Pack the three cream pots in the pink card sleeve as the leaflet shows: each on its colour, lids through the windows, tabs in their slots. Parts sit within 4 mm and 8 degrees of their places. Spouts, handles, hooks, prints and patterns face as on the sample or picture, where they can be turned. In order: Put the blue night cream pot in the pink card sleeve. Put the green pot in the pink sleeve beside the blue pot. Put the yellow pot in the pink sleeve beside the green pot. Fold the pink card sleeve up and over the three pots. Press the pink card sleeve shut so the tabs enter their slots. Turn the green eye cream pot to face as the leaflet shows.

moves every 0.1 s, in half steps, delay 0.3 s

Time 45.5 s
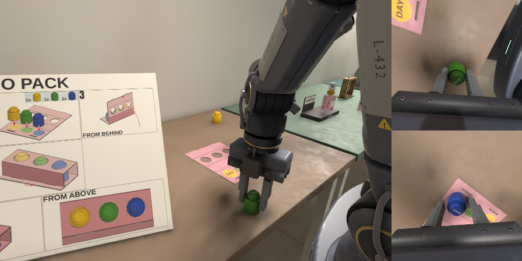C522 R545584412500600500489500401048e604474411 L535585361500600500583500445033e536470307

R498452514500496500500 L502456513500512500500
R495456533500494500500 L503442530500522500500
R488466566500492500500 L504438559500532500500
R479474594500490500500 L506444587500542500500
R475482614500488500500 L506462609500552500500
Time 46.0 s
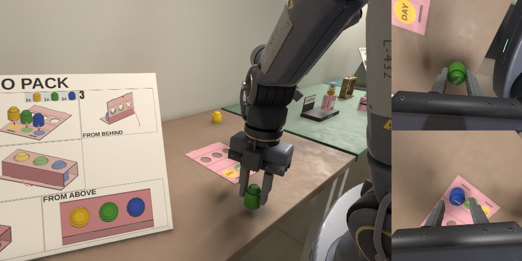C522 R545575413500600500490500401048e610472410 L535580362500600500581500442033e538470303

R475488617500490500500 L508484613500556500500
R475492617500490500500 L508500613502558501500
R475494617500488500500 L506508609502556501500
R477498615502488501500 L506512585502544501500e473534580
R475500617503488500500 L504512559500532500500
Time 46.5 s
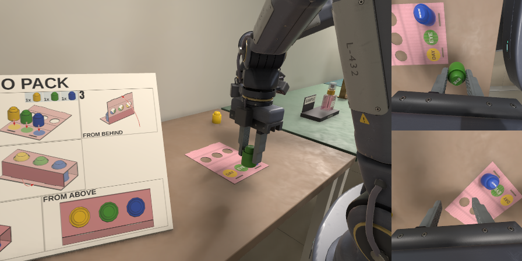C522 R539568437500600499499499400060e607476418 L535569384500600499552499415033e533472317

R474504618503486500500 L503508530
R473508617502486501500 L502502510503506500500
R474512612502488501500
R476516607502490501500
R480518586502490501500
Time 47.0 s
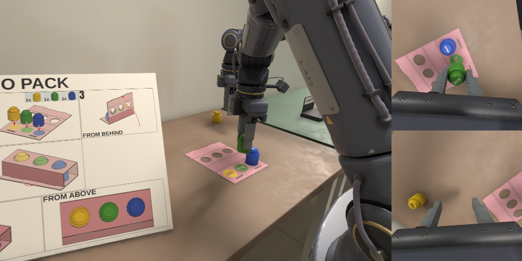C522 R532568468501600500510499401060e597488430 L536572404500600499520499402033e527479335

R486512559
R492504527
R498500509
hold
R501496498500498500500
